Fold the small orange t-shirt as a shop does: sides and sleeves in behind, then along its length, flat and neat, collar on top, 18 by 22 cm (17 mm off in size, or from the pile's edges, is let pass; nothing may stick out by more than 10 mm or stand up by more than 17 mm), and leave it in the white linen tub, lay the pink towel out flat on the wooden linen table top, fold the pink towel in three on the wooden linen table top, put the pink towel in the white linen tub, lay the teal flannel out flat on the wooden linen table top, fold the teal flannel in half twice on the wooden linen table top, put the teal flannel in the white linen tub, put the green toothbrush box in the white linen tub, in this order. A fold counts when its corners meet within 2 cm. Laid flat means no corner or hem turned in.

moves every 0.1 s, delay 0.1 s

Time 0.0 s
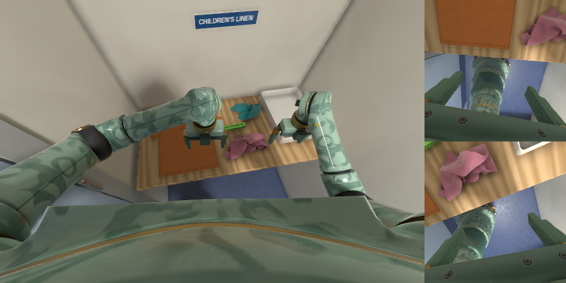C560 R576632330499600500600501504110e590598262 L495618318500600501600500504110e428576295

hold
B502500498
B506501492
B511502485
R500500501 B517502479
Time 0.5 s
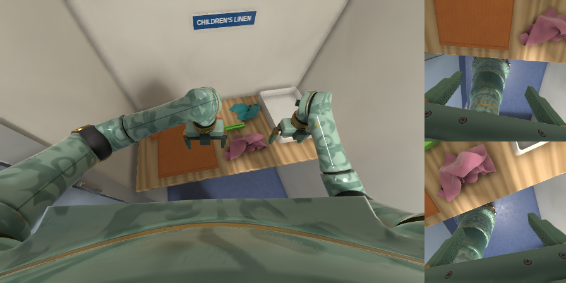C560 R576632330499600500600501504110e590598263 L495618318500600501600500504110e427576295

B521502473
B524502468
B527503466
L500499499 B527503466
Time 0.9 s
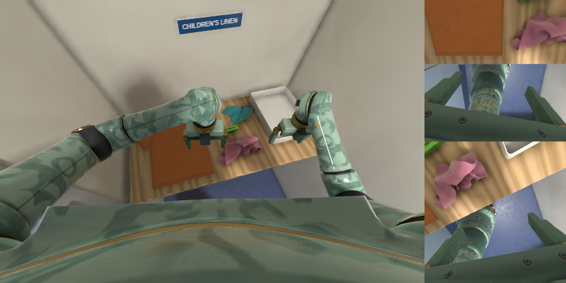C560 R576632330499600500600501504110e590598262 L495618318500600501600500504110e427576293

B526503466
B524503469
B520502474
B516501480
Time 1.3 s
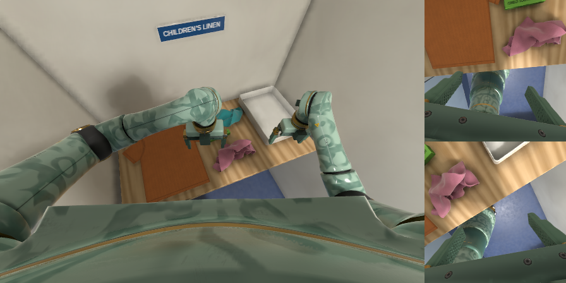C560 R576632329499600500600501504110e590598262 L495618317500600500600500504110e427576293

B510501487
hold
hold
hold
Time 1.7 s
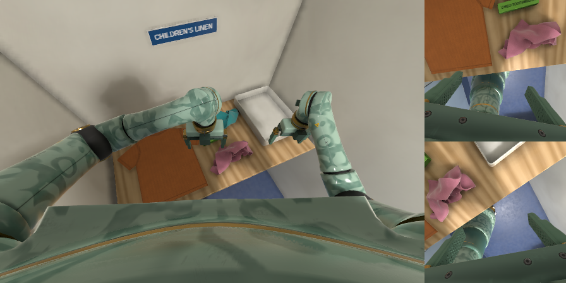C560 R576632329499600499600501504110e590598262 L495618317500600500600500504110e428576295

hold
hold
L498498509501499500495
L495496517503497501487
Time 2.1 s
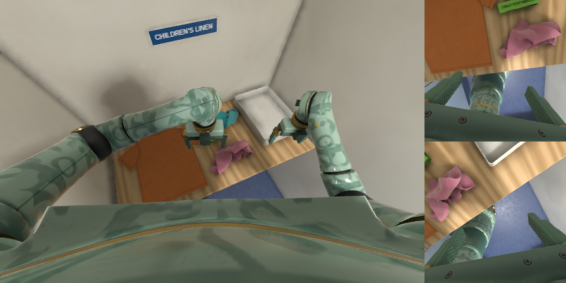C560 R576632330499600500600501504110e590598262 L495618318500600501600500504107e428576295

L493495523504496501500
L492494528505495501489
L490492536507494501500e502495504
L489491541508493502487e504495504
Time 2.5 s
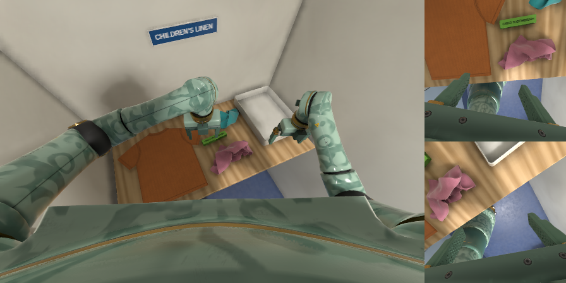C560 R576632330499600500600501504110e590598262 L492616329498600507599501511086e427573297

L488490546508493502500
L487489551509492502487
L486488553510491502500
L485488553510491502489
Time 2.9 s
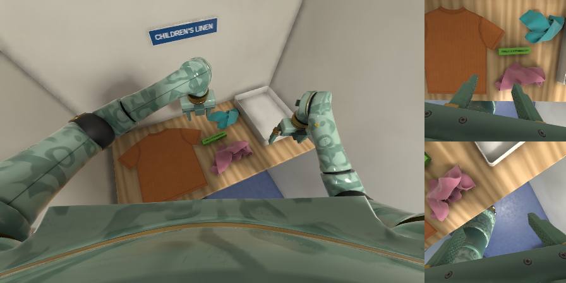C560 R576632330499600500600501504110e590598262 L486612350493598518597502523060e430570300

L486488549509492501500
L488489544509493501492
L490491537508494502500
L491492531507495502495
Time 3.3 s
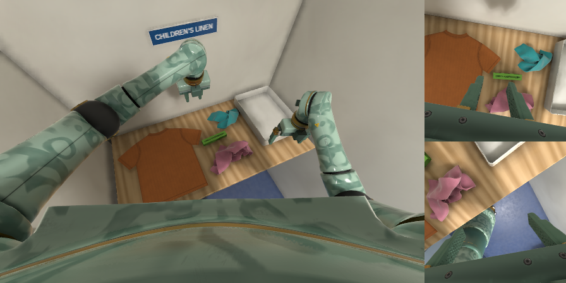C560 R576632330499600500600501504110e590598262 L480607370488595528594501534041e435564304

L493493526506496501500
L495495521505497500500
L497496512
hold
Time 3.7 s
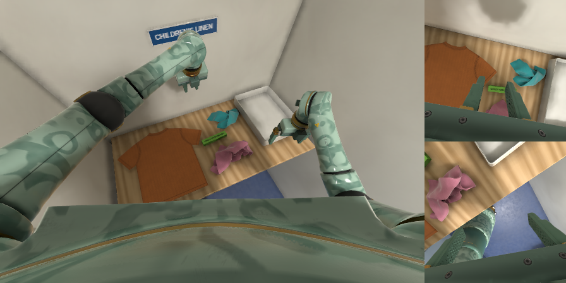C560 R576632330499600500600501504110e590598262 L477605380485593534592500540036e439559306

hold
hold
hold
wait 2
R501500501501499498500
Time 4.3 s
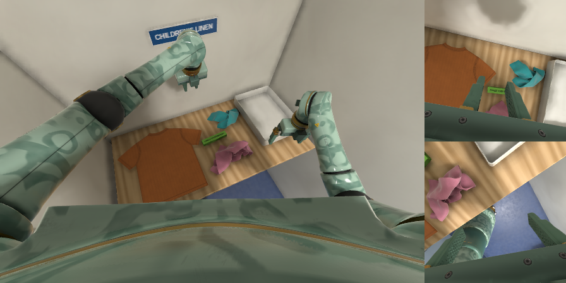C560 R576632330499600500600501504110e590598262 L477604380485593534592500539036e439559306

R502500503502497496500
R504501505503494493500
R506501508505492489500
R506499511507489487500e503499501
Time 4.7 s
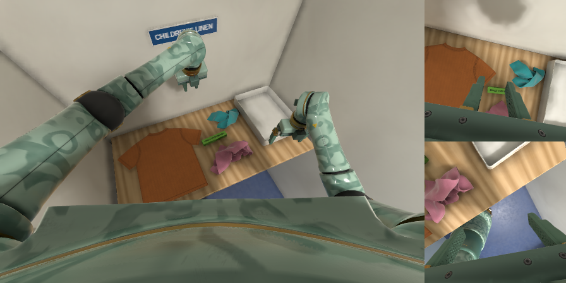C560 R577633331505600502600495508110e590599262 L477604380485593534592500539036e439559306

R505498514508486484500e505498501
R505495518509484481500e503498502
R503492521511481479500e501499501
R498488524513478478500e502499500
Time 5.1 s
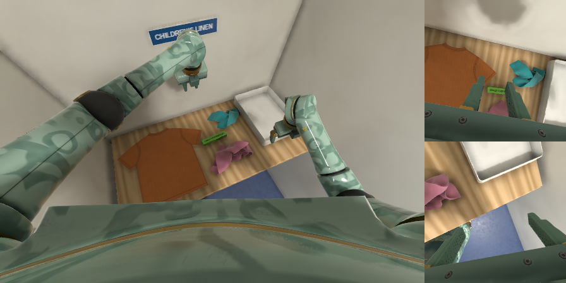C560 R579632337526595517592470525110e591598263 L477604380485593534592500539036e439559306

R491484526514475476500e503499500
R483479528516472474500e503498500
R472475528517469473500e503499499
R459471525519465473500e504499499
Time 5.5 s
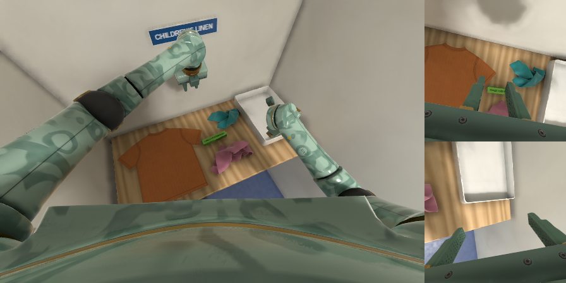C560 R576626349545575549561434544110e592597264 L477604380485593534592500539036e439559306

R445468520520462473500e504499499
R433464514521461473500e503498501
R422461508523460475500e501498504
R414459500524459476500
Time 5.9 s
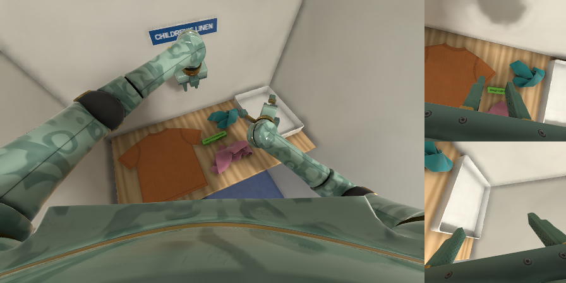C560 R554612358531538587504408538110e593597264 L477604380485593534592500539036e439559306

R409456493525460477500
R407454487526462478500e492497513
R407454481527463479500e488497516
R409457475528464479500e485497519
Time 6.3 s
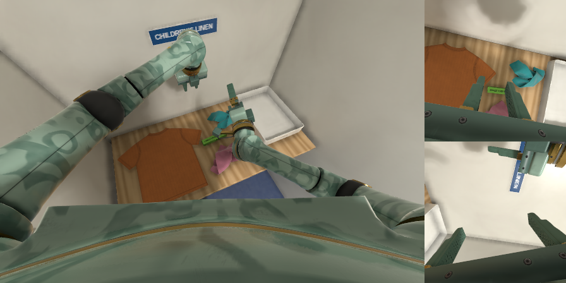C560 R516593356482500598461408493110e590596268 L477604380485593534592500539036e439559306

R412463468529465478500e483495522
R416470461530466477500e481493523
R421479455530467477500e480492524
R427489450530468476500e479491524
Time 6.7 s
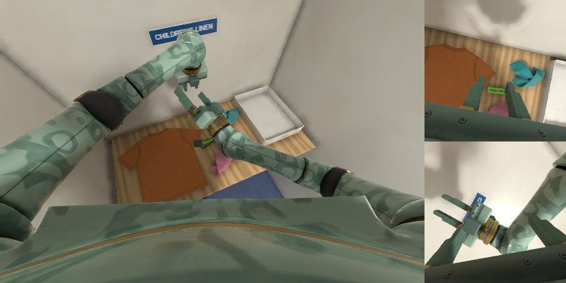C560 R478578342433476571454439436110e582594277 L477604380485593534592500539036e439559306

R436499446530468475500e478489524
R447508444531469475500e479487523
R458516444531469475500e480485522
R471522446531470475500e482483522
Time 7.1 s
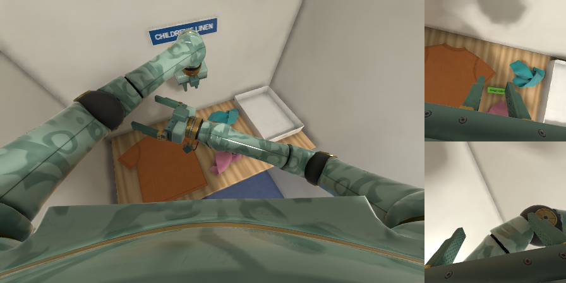C560 R451577319404485522479490403110e573590287 L477604380485593534592500539036e439559306

R484526451530471475500e485482522
R496528456529471476500e487481521
R507528462528472477500e489480520
R517527468527472478500e491479518
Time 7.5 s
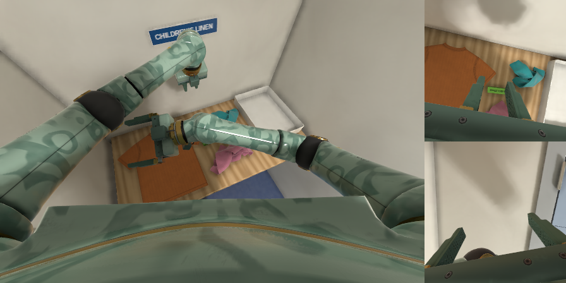C560 R443588298404520480526534410110e566583295 L477604380485593534592500539036e439559306

R525525475526473478500e493479517
R531522482524474479500e494479516
R535519488523474480500e495479515
R537516495523475482500e496479514
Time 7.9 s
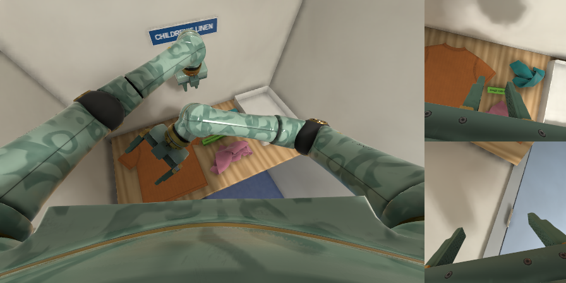C560 R453599287428558462568548445110e564575302 L477604380485593534592500539036e439559306

R537513502522477483500e497480513
R537510507520479483500e497481511
R535507510519480484500e496481510
R532504513518481485500e497482509
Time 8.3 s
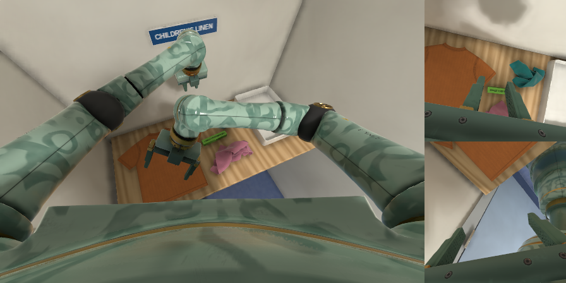C560 R469606287459585467591539488110e563567307 L477604380485593534592500539036e439559306

R529501515516483487500e497484508
R526498515514485488500e497487506
R523497515513487489500e497488505
R518496515512489491500e497488505
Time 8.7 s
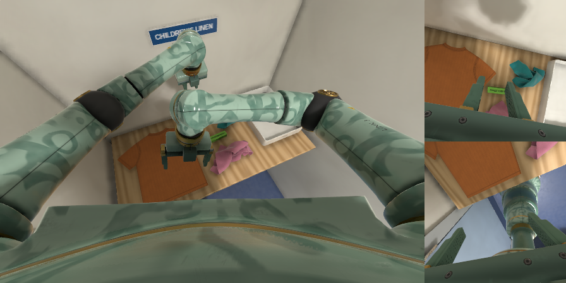C560 R482607294483597482596520520110e563561310 L477604380485593534592500539036e439559306

R515496513510491492500e498490504
R512495510508492493500e498492503
R509496508506494495500e497494502
R506497506504496496500
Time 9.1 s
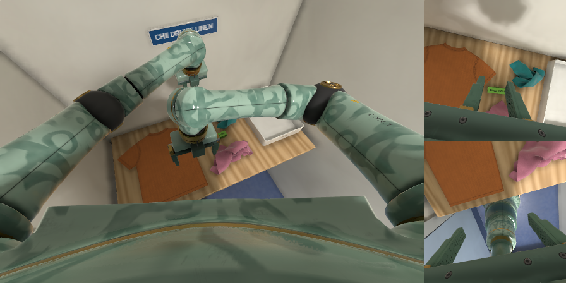C560 R488606300496600496593505536110e562557311 L477604380485593534592500539036e439559306

R503498503502498498500
R501499500
hold
hold
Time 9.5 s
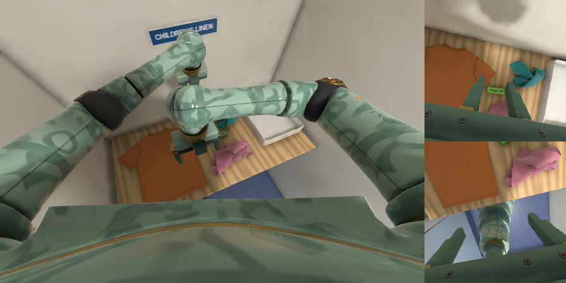C560 R490605301500600500592500539110e562556312 L477604380485593534592500539036e439559306

hold
R500500500 L500501500
R500503500e500495503 L500504500e502506499
R500508500e499492506 L500508499e503513499
R500512500e499495507 L500512499e503519499
R500515500e499500506 L500516500e503522499
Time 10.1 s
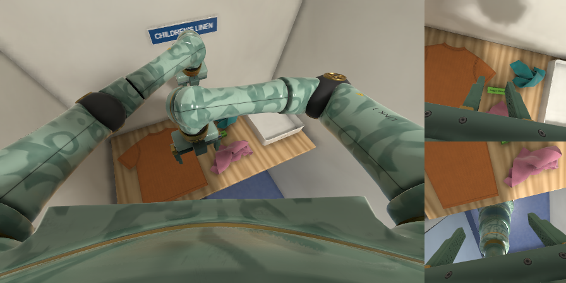C560 R490605301500600500592500539110e562552313 L477605380485593534592500539036e440560306

R500519499e499504505 L500520500e503524499
R500523499e498507504 L500523499e503526499
R500524500e498510504 L500524499e503526499
R500521500e499511504 L500521500e502524500
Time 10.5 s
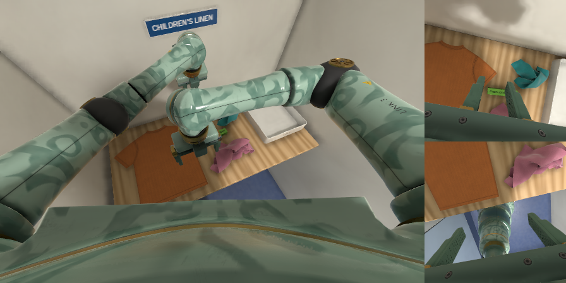C560 R490606301500600500592500539110e561546314 L478606380485593534592500539036e441563304

R500519500e499512504 L500519500e502523500
R500519499e498512503 L500519499e502523500
R500518499e498512503 L500518499e501522500
R500517500e499512503 L500518499e501522501
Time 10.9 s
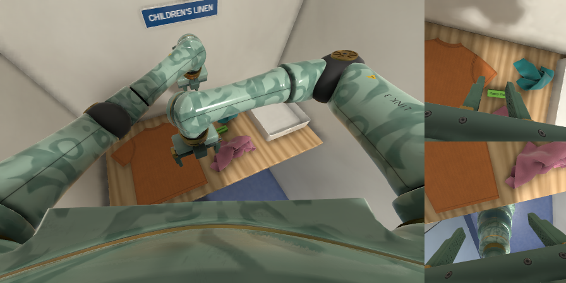C560 R490607300500600500592500539110e561543315 L477607379485593534592500540036e442565303

R500517500e499512503 L500518500e501522501
R500518500e498512504 L501518500e501522501
R500518500e498513504 L501518500e501523501
R500520499e498515504 L500520499e501524501
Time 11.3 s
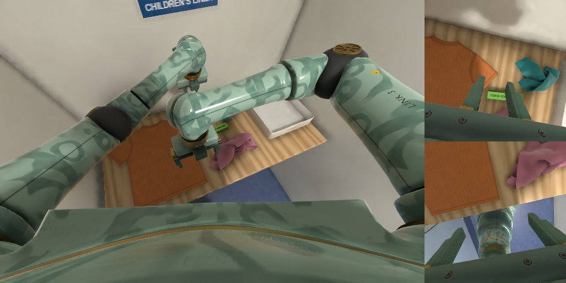C560 R490607299500600500592500539110e560540315 L478607378485593534592500539036e442567302

R500518499e498514504 L500519499e501523501
R500518499e498513504 L500518500e501523501
R500518500e498514504 L500518500e502524501
R500519500e498514504 L500519499e501524501
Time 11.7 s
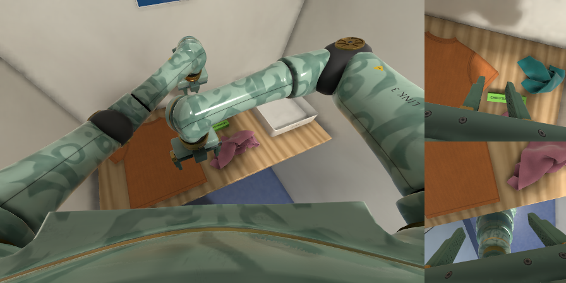C560 R490607297500600500592500539110e559538315 L478607376485593534592500539036e442568301

R500519499e498514504 L500519499e501523501
R500518499e498514504 L500519500e501523501
R500518500e498514504 L500518500499500500500e502524502
R500520500e498515505 L500519500e502526502
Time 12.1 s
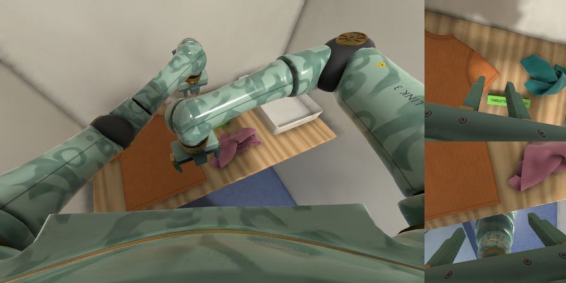C560 R490607295500600500592500539110e559536315 L478607374485593534592500540036e443570299

R500521500e497515505 L500521500e501528501
R500520499e497515505 L500521499e501528500
R500519499e497515505 L500520499e502528500
R500521500e497515505 L500520499e502528500
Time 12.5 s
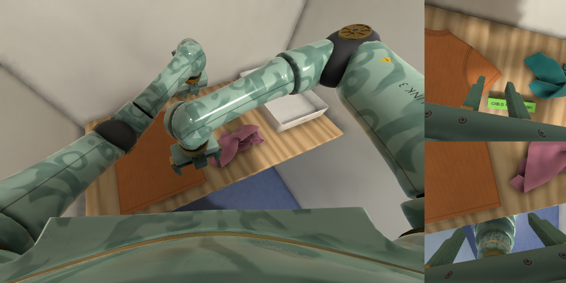C560 R491607292500600500592500539110e557533314 L478607371486593533592500540036e443573297

R500522500499500500500e497518505 L500521500e503528500
R500522500e499521505 L500519500e504528500
R500523500498500500500e499524506 L500519500e504528500
R500525501498500500500e500526506 L500520499e505529499
